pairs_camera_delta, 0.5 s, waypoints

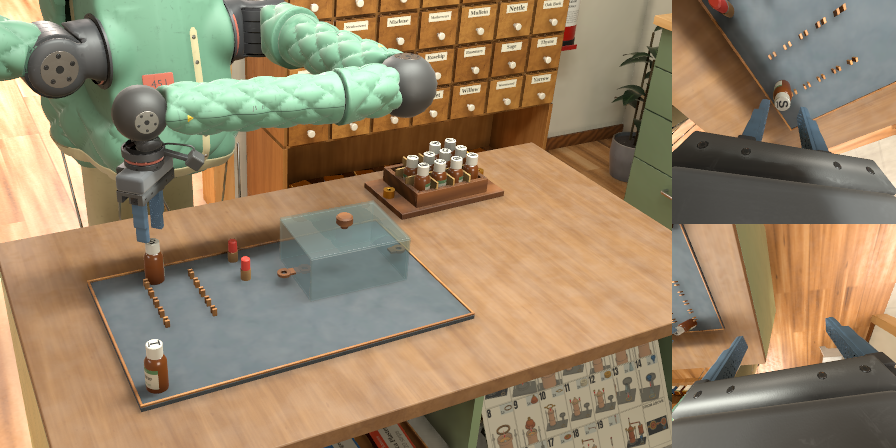R -597 -41 1191, -4 87 50, -83 25 -50, 110. L -313 7 1465, -3 87 49, -30 46 -84, 40. Base. Camera 861, 4 -87 -50

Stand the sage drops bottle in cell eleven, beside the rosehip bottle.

R: position x=+0 y=+0 z=+0 rotation rx=+0.0 ry=+0.0 rz=+0.1 | L: position x=+0 y=+24 z=+17 | base forward=+0 left=+0 turn_left=+0.0
